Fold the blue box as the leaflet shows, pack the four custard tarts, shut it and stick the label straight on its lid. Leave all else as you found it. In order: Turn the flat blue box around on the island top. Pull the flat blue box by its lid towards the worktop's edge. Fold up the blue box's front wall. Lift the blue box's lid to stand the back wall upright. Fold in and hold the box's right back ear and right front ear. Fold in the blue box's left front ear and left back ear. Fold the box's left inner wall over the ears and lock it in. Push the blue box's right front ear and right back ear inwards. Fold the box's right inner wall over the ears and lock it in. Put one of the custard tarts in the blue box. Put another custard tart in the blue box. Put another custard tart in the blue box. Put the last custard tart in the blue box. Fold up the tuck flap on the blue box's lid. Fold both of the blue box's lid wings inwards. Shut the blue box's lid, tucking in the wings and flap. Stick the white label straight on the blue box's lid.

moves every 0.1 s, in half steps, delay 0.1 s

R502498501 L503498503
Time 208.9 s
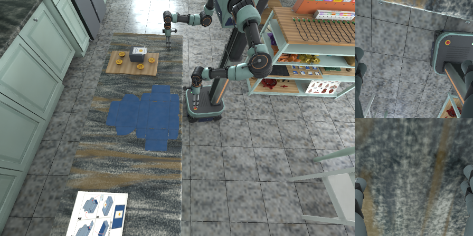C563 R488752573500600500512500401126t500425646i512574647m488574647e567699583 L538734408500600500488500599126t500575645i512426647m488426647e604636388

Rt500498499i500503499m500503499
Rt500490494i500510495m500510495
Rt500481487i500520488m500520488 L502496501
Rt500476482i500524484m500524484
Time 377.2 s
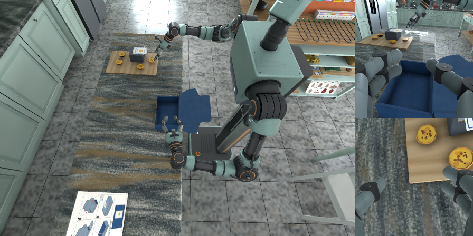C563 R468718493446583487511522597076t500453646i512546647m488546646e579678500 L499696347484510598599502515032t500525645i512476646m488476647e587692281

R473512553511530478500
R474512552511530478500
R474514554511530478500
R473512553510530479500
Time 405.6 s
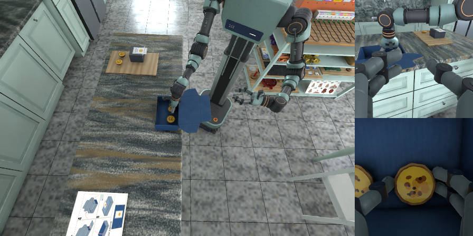C563 R499752396483598500502500600052t500465645i512533646m488535646e543682466 L598696391408510537537502593032t500525645i512476646m488476647e699692433

hold
hold
hold
hold
R500460503t500493500i500507500m500507500
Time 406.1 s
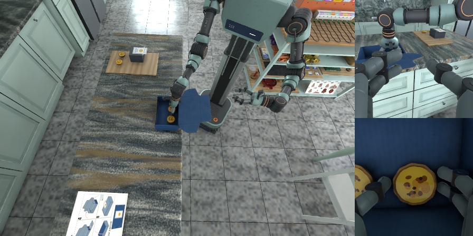C563 R499752395483598500502500600062t500460645i512539646m488539646e543682466 L598696391408510537537502593032t500525645i512476646m488476647e699692433

R500422503
R500402503
R498408506t500497500
R483420523502502501500
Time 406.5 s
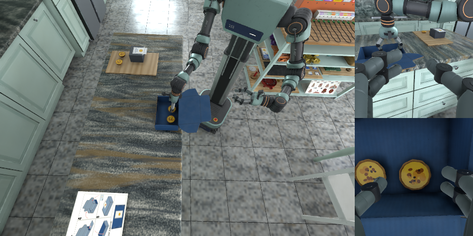C563 R499737396483598500502500600074t500454645i512545646m488545646e545683467 L598696391408510537537502593032t500525645i512476646m488476647e699692433

R465438544502502504500
R445464566500504506500
R434486580500506506500
R430496587502506507500
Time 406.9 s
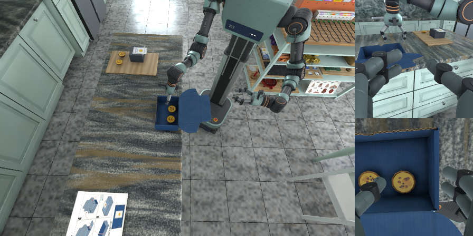C563 R490726406479598501505500600075t500453645i512546646m488546646e542685471 L598696391408510537537502593032t500525645i512476646m488476647e699692433

R428498586502506507500
R428498586502506507500
R430496585501506508500
R430496587502506510500
